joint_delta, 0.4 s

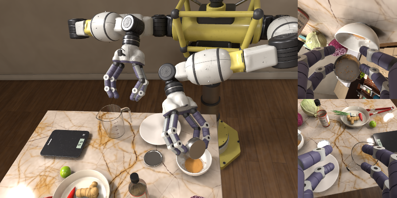R joints 109 62 -83 134 -110 87 -18, 669 -354 1139, 71 0 -71, 0 -100 0, 83, tips 29 -54 234, 29 54 235, -29 54 235, -29 -54 234. L joints 107 -2 -105 89 -124 102 -129, 827 -13 1038, 75 40 -53, -63 69 -36, 67, tips 29 46 235, 29 -47 234, -29 -50 235, -29 51 235. Torso joints 566. Camera 1413 94 1851, -69 -30 -66, -30 95 -12

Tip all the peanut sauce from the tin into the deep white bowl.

R500500500500500500500501t501500500i500500500m500500500r500500500 L500500501500501500500501t500500500i500501501m500550484r500449483
